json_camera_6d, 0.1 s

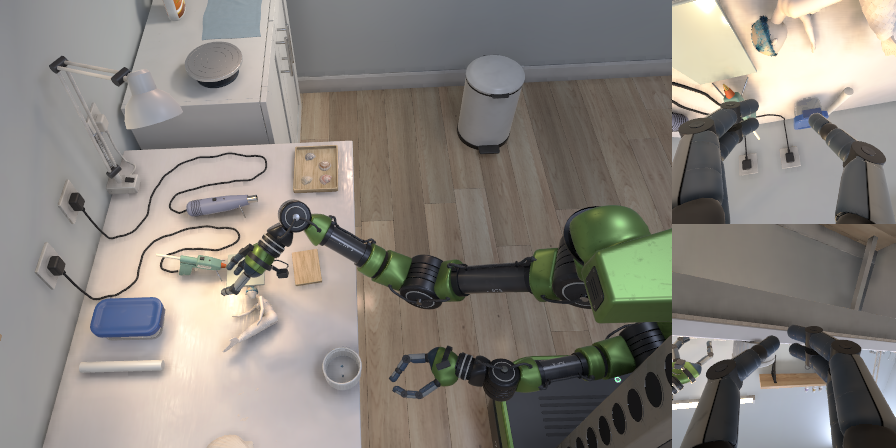R 146 374 1344, -91 38 14, 32 88 -34, 9, tips 0 -14 145, 12 12 146, -12 12 146. L -255 134 1386, -67 47 57, -14 67 -72, 55, tips 0 37 146, 12 -36 147, -12 -36 146. Camera 2061, -6 -57 -82
{"right": {"position": [0.146, 0.374, 1.344], "rotation": [0.253, 0.270, 0.929, 0.315, 0.885, -0.344], "gripper": 0.009, "thumb": [0.000, -0.014, 0.145], "index": [0.012, 0.012, 0.146], "middle": [-0.012, 0.012, 0.146]}, "left": {"position": [-0.255, 0.134, 1.386], "rotation": [0.729, 0.567, 0.384, -0.144, 0.675, -0.724], "gripper": 0.055, "thumb": [0.000, 0.037, 0.146], "index": [0.012, -0.036, 0.147], "middle": [-0.012, -0.036, 0.146]}}

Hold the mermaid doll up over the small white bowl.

{"right": {"position": [0.146, 0.374, 1.344], "rotation": [0.253, 0.270, 0.929, 0.315, 0.885, -0.343], "gripper": 0.009, "thumb": [0.000, -0.014, 0.146], "index": [0.012, 0.012, 0.147], "middle": [-0.012, 0.012, 0.147]}, "left": {"position": [-0.252, 0.131, 1.390], "rotation": [0.788, 0.587, 0.184, -0.279, 0.608, -0.743], "gripper": 0.055, "thumb": [0.000, 0.037, 0.146], "index": [0.012, -0.036, 0.147], "middle": [-0.012, -0.036, 0.147]}}
